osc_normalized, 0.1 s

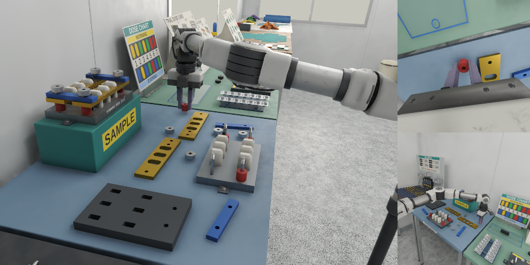R 797 -335 28, 0 0 -100, -100 8 0, 23. Base. Camera 596 683 429, 13 -89 -44, -99 -16 4

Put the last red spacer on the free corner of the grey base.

[-0.038, 0.113, 0.030, 0.000, 0.000, 0.000, 1.00, 0.000, 0.000, 0.000]
